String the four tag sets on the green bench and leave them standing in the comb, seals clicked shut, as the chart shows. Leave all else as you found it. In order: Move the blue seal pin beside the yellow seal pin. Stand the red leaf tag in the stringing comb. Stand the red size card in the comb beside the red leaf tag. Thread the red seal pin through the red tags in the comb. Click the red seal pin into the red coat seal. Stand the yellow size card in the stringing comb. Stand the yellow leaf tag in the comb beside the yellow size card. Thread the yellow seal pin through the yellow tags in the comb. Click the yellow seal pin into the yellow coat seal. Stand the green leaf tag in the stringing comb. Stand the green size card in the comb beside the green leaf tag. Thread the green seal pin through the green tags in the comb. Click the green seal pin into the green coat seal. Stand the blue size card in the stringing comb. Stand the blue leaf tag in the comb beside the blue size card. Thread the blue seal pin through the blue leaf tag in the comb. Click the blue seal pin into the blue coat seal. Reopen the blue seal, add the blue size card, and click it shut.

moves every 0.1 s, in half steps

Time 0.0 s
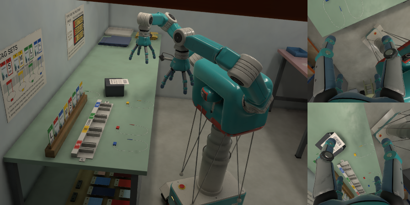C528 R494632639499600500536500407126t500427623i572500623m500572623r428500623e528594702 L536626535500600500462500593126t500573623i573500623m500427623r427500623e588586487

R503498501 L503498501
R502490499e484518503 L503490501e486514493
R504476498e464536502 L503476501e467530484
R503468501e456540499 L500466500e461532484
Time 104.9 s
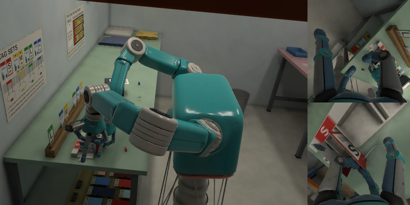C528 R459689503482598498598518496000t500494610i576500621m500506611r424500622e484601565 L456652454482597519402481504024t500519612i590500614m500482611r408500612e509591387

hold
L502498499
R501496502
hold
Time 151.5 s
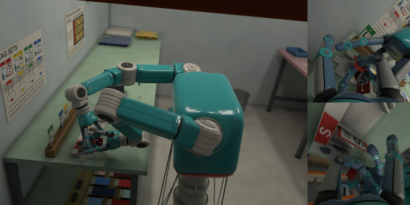C528 R452679500538591483591460489000t500494610i581500620m500506610r420500620e478629565 L448680493402520502480402505000t500507609i576500622m500493610r425500622e474613454

hold
Ri498500501
Ri497500501r499500499
hold
hold
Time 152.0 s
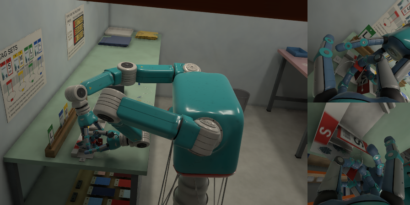C528 R452679500538591483591460489000t500494610i577500621m500506610r420500620e478629565 L448680493402520502480402505000t500507609i576500622m500493610r425500622e474613454

Ri498500501r501500500
Rt500508494i501500500m500488491 Lt500486489m500521482
Rt500511491m500484486r502500501 Lt500487490m500520483
Ri500500499r503500501 Lt500488490m500519484
Rt500511491i499500500m500484486 L501498497t500488490
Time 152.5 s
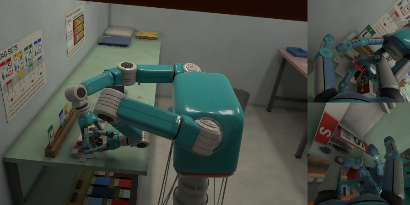C528 R452679500538591483591460489000t500494610i577500621m500506610r422500621e478629565 L448680493402520502480402505001t500507610i576500622m500493610r425500622e474613454

L500498496m500518485
Ri499500501 L501496493t500489490
L501496491t500489491
L501496491m500517486
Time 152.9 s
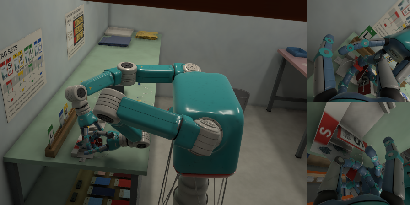C528 R452679500538591483591460489000t500494610i576500622m500506610r424500621e478629565 L448680492402520502480402505001t500507610i576500622m500493610r425500622e474613453

L502496490
L503496488
L507496486
L513494486
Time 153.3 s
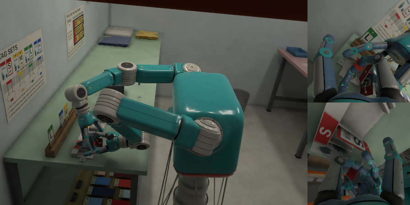C528 R452679500538591483591460489000t500494610i575500622m500506610r424500621e478629565 L449680489402520502480402505001t500507610i576500622m500493610r425500622e474613452

L512494488
hold
hold
hold
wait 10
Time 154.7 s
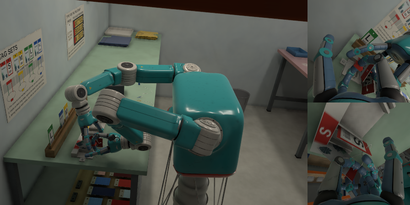C528 R452679500538591483591460489000t500494610i575500622m500506610r424500621e478629565 L450679488402520502480402505001t500507610i576500622m500493610r425500622e474613451

hold
hold
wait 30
Rt500510492m500485488r501500500 L510496493t500490492m500515488
Rt500509493m500487490 L521496487t500491493m500513490
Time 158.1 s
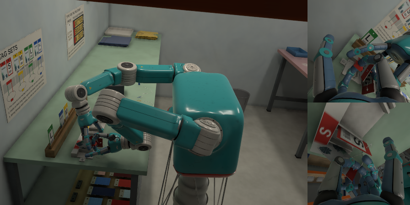C528 R452679500538591483591460489000t500494610i575500622m500506610r425500622e478629565 L451679487402520502480402505001t500507610i576500622m500493610r425500622e474613451

Rt500508494m500489491 L531498485498500496500t500493494m500512492
R502498499501498502500t500507495m500490493 L537500484499502492500t500493495m500511493e499496498
R508502499502498510500t500506495 L543504488500506478500t500494495m500510493e503486488
R514506498505496517500m500491494 L548510495498508464500m500510493e504474472
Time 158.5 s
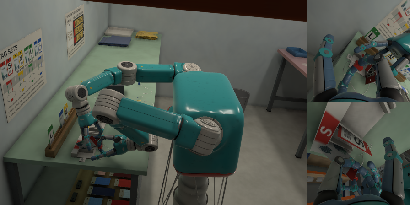C528 R452679499537592484592461490000t500494611i575500622m500506610r425500622e478628565 L457680484403525503475403506001t500507610i576500622m500492611r425500622e474611449

R518512501508494525500t500506496 L547512504497510456500m500509494e507470465
R519512499511494530500m500492494 L547514513497510456500t500494496e517436499
R522516500511494530500 L544518516495510458500e543398556
R518514501510494528500 L539516516495508458500e550404553
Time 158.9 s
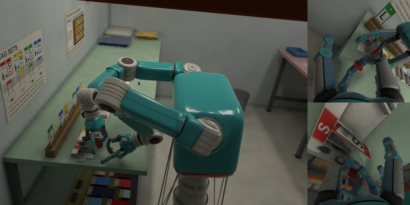C528 R455683499519598491598480491000t500494611i575500622m500506610r425500622e477624569 L468684486417555509446416510002t500507610i576500622m500492611r425500622e479597451

R515518500510496528500 L539516514495506458500e519456490
R514520496513496531500m500492495 L540520513496508454500m500508494e497494447
R513518499512496529500 L534522514496508460500e493506457
R510514504510498524500 L525520513498506475500e493510483
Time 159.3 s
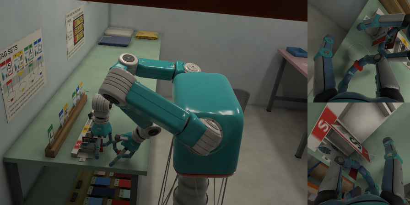C528 R458688499496600500600504494000t500494611i575500622m500506610r425500622e478620568 L476690489439579511423438516002t500507611i576500622m500492611r425500622e481592446

R508508509507498517500 L515520509498502486500e492514497
R505500513 L505520502500500494500e491518504
R505496513 L502516499e492518506
R511496511 L502510499t500495496m500508495
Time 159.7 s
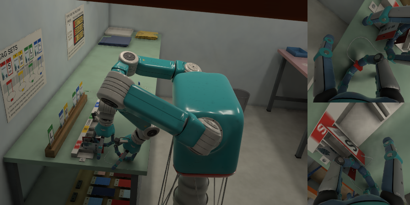C528 R459689502486599504599514496000t500494611i575500622m500506611r425500622e478618569 L479695491447584511418446518002t500507611i576500622m500492611r425500622e479595447

R514498507 L502506499t500498498m500504497
R512498503 Lt500500499m500499500
Lt500501500m500498501
Lt500502500m500496501
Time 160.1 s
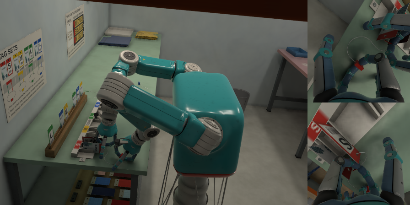C528 R461690503487599504599514496000t500494611i575500622m500506611r425500622e478618570 L479696491447584512418446518003t500510611i576500622m500493610r425500622e479596447

Lt500503499m500494501
Lt500504499i507500497m500492501r493500497
Li512500494m500491502r487500493
Lt500501500i512500493m500491504
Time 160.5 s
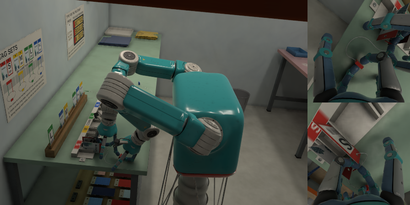C528 R461690503487599504599514496000t500494611i575500622m500506611r425500622e478618570 L479696491447584512418446518008t500513611i579500620m500492608r422500620e479596447

L502496499499500498500t500505500i512500491m500484504r487500492
L502488499498500496500i508500494m500482505r490500493
L502480499499500492500i508500493m500482504r492500494
L503472497497502488500m500487503
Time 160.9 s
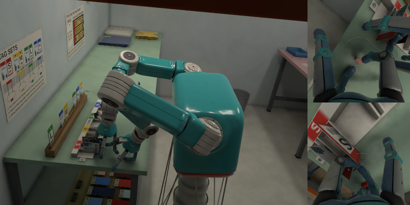C528 R461690503487599504599513496000t500494611i575500622m500506611r425500622e478618570 L479694491451586511416449519027t500518611i591500613m500478611r407500611e480593444

L511466489499502483500i506500495m500499501e525454466
L523460477501502476500i506500495m500506500
L531458470501502471500i503500497m500508499r499500499
L532460469502502469500i502500498
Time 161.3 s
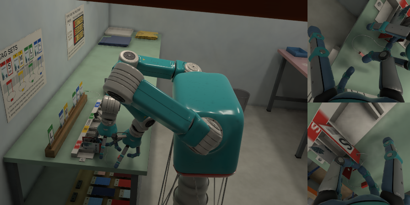C528 R461690503487599504599513496000t500494611i575500622m500506611r425500622e478618570 L483687487464592511410462520029t500519611i595500609m500477612r405500609e487583434

L532462469504502468500
L534462468504504468500i503500497
L530468472504504472500
L524474479502502480500
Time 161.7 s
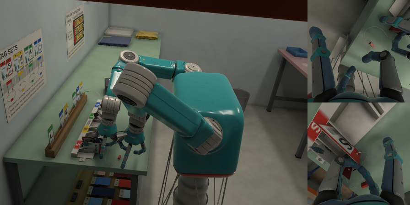C528 R461690503487599504599514496000t500494611i575500622m500506611r425500622e478618570 L491679480489598515403486521025t500519611i594500610m500481611r404500608e495578418

L514484487499502487500i502500498e514498477
L507492495e505498496
R503496501 L503496501499500498500
hold
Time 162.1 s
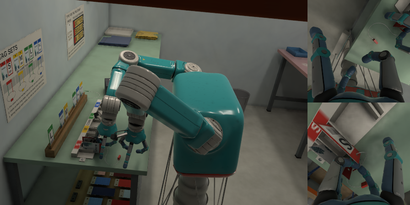C528 R461689503487599504599514496000t500494611i575500622m500506611r425500622e478618570 L493677478495599515403491522024t500519611i594500611m500481611r404500608e497577415

hold
Li502500498
L502498499
hold
Li502500498
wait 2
Li502500498
hold
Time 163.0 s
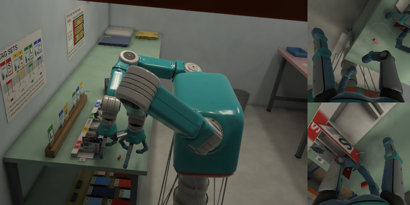C528 R462690503487599504599513496000t500494611i575500622m500506611r425500622e478618570 L493677478495599515403491522024t500519611i592500612m500481611r404500608e497578415

Li504500496
hold
hold
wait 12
Rm500491493r499500500
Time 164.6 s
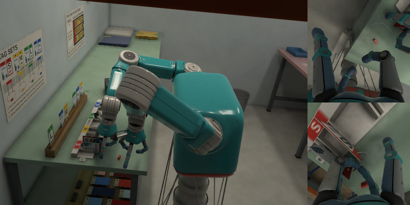C528 R462690503487599504599513496000t500494611i575500622m500506611r425500622e478618570 L493677478495599515403491522024t500519611i592500612m500481611r404500608e497578415

R498498501t500509492i501500499m500487489r498500500
R494498500t500510492m500485488r499500500
R491498499
R491498499t500510492
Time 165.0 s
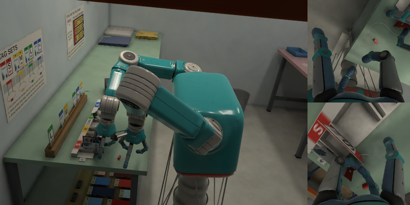C528 R460690503487599504599513496000t500494611i576500621m500505610r424500622e478618570 L493677478495599515403491522024t500519611i592500612m500481611r404500608e497578415

R495498498
R498498496
R501498493
R502498490
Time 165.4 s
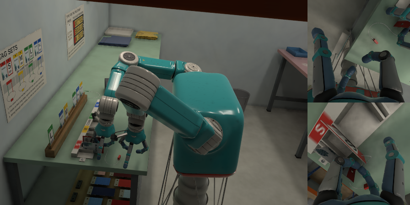C528 R459690502487599504599513496000t500494611i576500621m500505610r424500622e478618569 L493677478495599515403491522024t500519611i592500612m500481611r404500608e497578415

R500500489
R501500491
R501500493
R501498493
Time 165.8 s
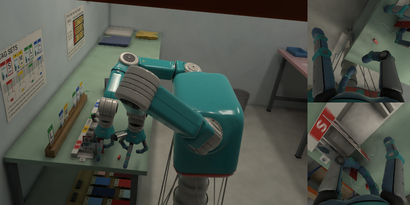C528 R459690500487599504599513496000t500494611i576500621m500505610r424500622e478619567 L493677478495599515403491522024t500519611i592500612m500481611r404500608e497578415

R501498493
R502498495
R501498493
R501498491
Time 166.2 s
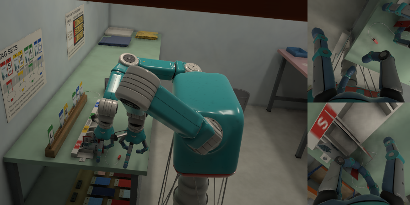C528 R459691499487599504599513496000t500494611i576500621m500505610r424500622e478619565 L493677478495599515403491522024t500519611i592500612m500481611r404500608e497578415

R501498491
hold
hold
hold
R500490500497500493500t500509493i499500501m500488491r501500500 L473512522492498497500
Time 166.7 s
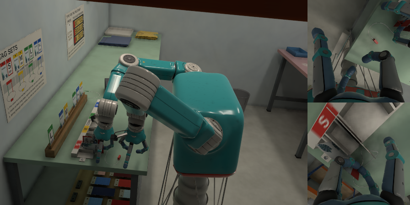C528 R459691498487599504599513496000t500494611i576500621m500505610r424500622e478620564 L493677478495599515403491522024t500519611i592500612m500481611r404500608e497578415

R496484500492500482500t500508494m500489492 L443524544482498494500
R490480502488498472500m500490493 L432530555480500493500
R489478500489498468500t500507495 L439526550482500494500
R491476499488500466500t500506496m500492495 L465514530490500496500
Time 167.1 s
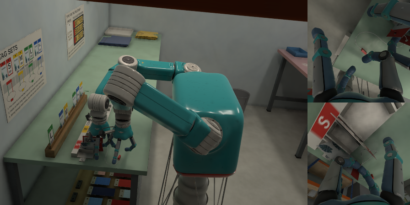C528 R457687498505600497600494496000t500494611i575500622m500506610r425500622e478623567 L479683488500600502402499522024t500519611i592500612m500481611r404500608e486584431

R491478499488500466500 L489502509
R489478500488500466500
R487480501488502466500
R485482500488502466500
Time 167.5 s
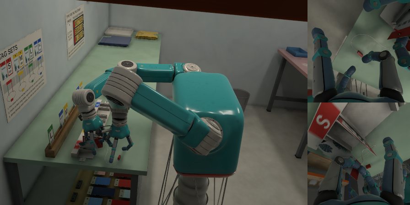C528 R455683497531594487595468498000t500494612i575500622m500506611r425500622e478628565 L478684489501600500402501522024t500519611i592500612m500481611r404500608e485586433

R485484500488502466500
R489486500491504473500
R494490500494504481500 L503498501
R498494501496502491500
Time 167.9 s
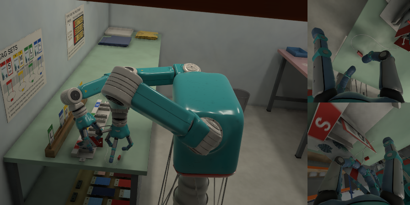C528 R453680497550584480586449499000t500494612i575500622m500506611r425500622e479633557 L478684489500600500402500522024t500519611i592500612m500481611r404500608e485586433

R500496500
hold
hold
hold
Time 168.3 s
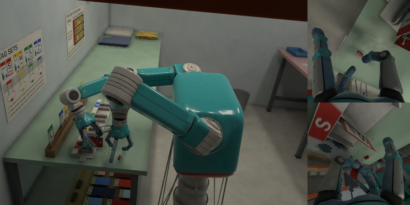C528 R452680497551584479586448499000t500494612i575500622m500506611r425500622e480633557 L478684489500600500402500522024t500519611i592500612m500481611r404500608e485586433

L502508499
L502520499
L502532499
L500538500e490514522
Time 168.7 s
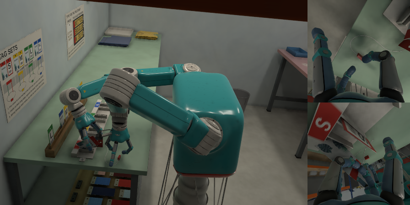C528 R452680497550584479586448499000t500494612i575500622m500506611r425500622e480633557 L478690489501600500402501522024t500519611i592500612m500481611r404500608e483588435

L500534500e490516522
L500528500499502503500
L502522499
L502518499
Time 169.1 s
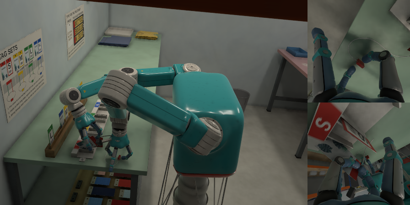C528 R452680497550584479586448499000t500494612i575500622m500506611r425500622e480633557 L478696489500600500403500523024t500519611i592500612m500481611r404500608e481591439

L502512499
L502508499
hold
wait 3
L500498500
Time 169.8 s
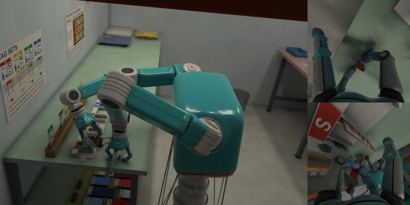C528 R452680497550584479586448499000t500494612i575500622m500506611r425500622e480633557 L478698489500600500403500523024t500519611i592500612m500481611r404500608e481592440

hold
hold
L503498501
hold
hold
L502498499
hold
L502500499
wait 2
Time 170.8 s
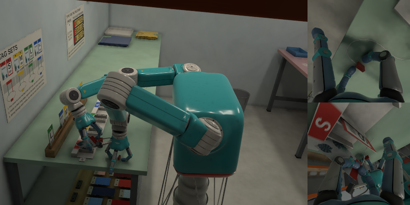C528 R452680497550584479586448499000t500494612i575500622m500506611r425500622e480633557 L478699489500600500403500523024t500519611i592500612m500481611r404500608e480593440

hold
L502498499
Lt500497501m500504501
L502496499t500496501
Lt500496500m500505500
L503498501t500496500m500505500
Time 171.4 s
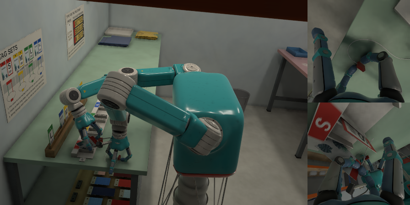C528 R452680497550584479586448499000t500494612i575500622m500506611r425500622e480633557 L478698489500600500403500523017t500515611i592500612m500485611r404500608e481592440

Lt500496500m500505500
Lt500496500m500505500
Lt500496500m500505500
Lt500495500m500505500
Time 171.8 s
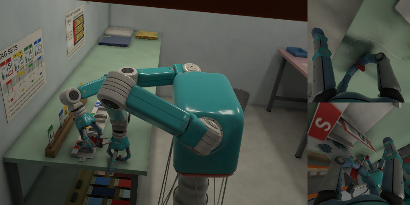C528 R452680497550584479586448499000t500494612i575500622m500506611r425500622e480633557 L478698489500600500403500523006t500510611i592500612m500491611r404500608e481592440

Lt500495500m500505500
Lt500499499m500502499
Lt500498497i503500498m500505495r502500502
Lt500496495i499500500m500508493r505500504
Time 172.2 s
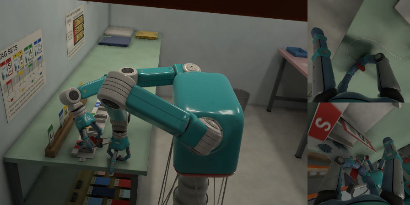C528 R452680497550584479586448499000t500494612i575500622m500506611r425500622e480633557 L478698489500600500403500523003t500509611i593500612m500492611r404500609e481592440

Li497500503
Lt500495497i495500504m500508495r505500504
L502496499i495500504r505500504
L502486499i494500504r505500504
